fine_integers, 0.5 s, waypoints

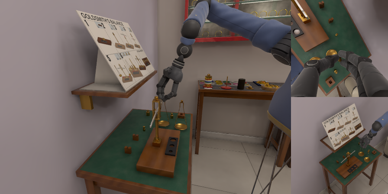R 662 -208 174, 39 4 -92, 70 -67 27, 0, tips 0 -13 176, 15 5 176, -15 12 179. Base. Camera 616 604 462, 17 -93 -33, -99 -16 -4
66227,-20818,17381,26986,12177,5742,0,0,-1274,17611,1517,528,17600,-1517,1193,17866,0,0,0

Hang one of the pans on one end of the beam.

65990,-20111,18781,26905,12134,5752,58,0,-670,17375,1517,504,17595,-1517,320,17564,-1,-4,0
